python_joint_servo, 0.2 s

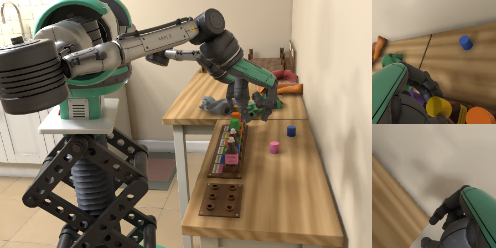R joints 104 100 -93 136 70 -65 40, 403 -330 253, 0 1 -100, 100 0 0, 11, tips 15 29 124, 15 65 126, 6 44 74, -10 40 66, -21 39 60. L joints 56 44 -67 119 25 -97 87, 471 142 113, -1 0 -100, -91 -41 1, 24, tips 14 -26 125, 24 -65 126, 6 -65 125, -10 -41 64, -21 -39 58. Torso joints 264. Camera 199 -1050 524, 7 93 -35, 99 -10 -7
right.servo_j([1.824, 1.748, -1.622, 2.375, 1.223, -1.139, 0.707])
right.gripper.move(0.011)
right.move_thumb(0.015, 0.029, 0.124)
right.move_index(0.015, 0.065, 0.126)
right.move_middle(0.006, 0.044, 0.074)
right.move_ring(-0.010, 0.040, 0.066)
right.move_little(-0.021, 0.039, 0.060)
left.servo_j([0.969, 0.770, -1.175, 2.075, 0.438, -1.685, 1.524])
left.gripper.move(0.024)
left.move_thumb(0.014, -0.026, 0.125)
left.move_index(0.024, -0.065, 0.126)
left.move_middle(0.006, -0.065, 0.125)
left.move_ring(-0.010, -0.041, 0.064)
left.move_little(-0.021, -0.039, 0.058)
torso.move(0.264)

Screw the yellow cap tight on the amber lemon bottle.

right.servo_j([1.825, 1.748, -1.621, 2.376, 1.225, -1.141, 0.707])
right.gripper.move(0.010)
right.move_index(0.015, 0.065, 0.125)
left.servo_j([0.987, 0.820, -1.197, 2.099, 0.465, -1.593, 1.449])
left.gripper.move(0.009)
left.move_thumb(0.016, -0.031, 0.124)
left.move_index(0.024, -0.064, 0.125)
left.move_middle(0.006, -0.064, 0.125)
